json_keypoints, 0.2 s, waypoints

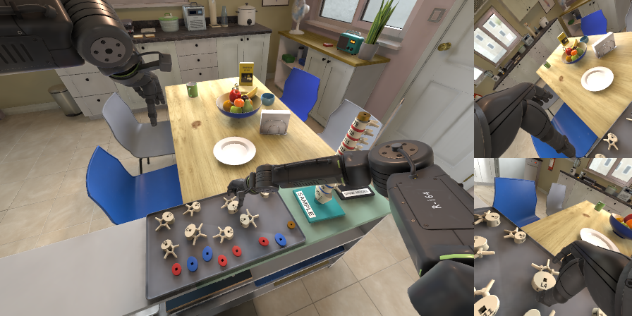R 521 -53 71, -18 25 -95, 92 39 -7, 38, tips 12 5 104, 12 74 105, 5 37 62, -9 34 55, -18 32 50. L 556 120 435, 0 0 -100, -100 0 0, 81, tips 13 10 103, 18 -89 104, 3 -90 105, -11 -90 102, -24 -88 86. Base. Head -8 44. Camera 136 -11 663, 71 -10 -70, -14 -99 0
{"right": {"points": [542.3, -83.7, 185.6, 494.6, -64.8, 73.3, 547.9, -42.1, 69.5], "thumb": [12.2, 4.6, 104.4], "index": [12.2, 73.9, 105.5], "middle": [5.2, 36.8, 62.0], "ring": [-8.6, 33.7, 55.4], "little": [-18.0, 32.5, 49.6]}, "left": {"points": [555.9, 120.3, 554.5, 505.3, 120.3, 434.6, 605.9, 120.3, 434.4], "thumb": [12.6, 10.4, 103.3], "index": [17.7, -89.1, 104.2], "middle": [3.4, -89.6, 105.2], "ring": [-10.5, -90.1, 102.1], "little": [-23.7, -87.9, 85.7]}, "base": [0.0, 0.0, 0.000], "head": [-0.139, 0.767]}

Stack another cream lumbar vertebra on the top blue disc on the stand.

{"right": {"points": [525.8, -103.9, 176.5, 493.8, -54.7, 67.9, 551.8, -54.1, 66.6], "thumb": [12.3, 4.4, 104.4], "index": [12.2, 74.1, 105.4], "middle": [5.3, 36.9, 61.9], "ring": [-8.7, 33.8, 54.6], "little": [-17.8, 32.5, 49.8]}, "left": {"points": [555.8, 120.6, 554.4, 505.4, 120.6, 434.5, 606.0, 120.6, 434.3]}, "base": [0.3, 0.8, -0.001], "head": [-0.141, 0.767]}
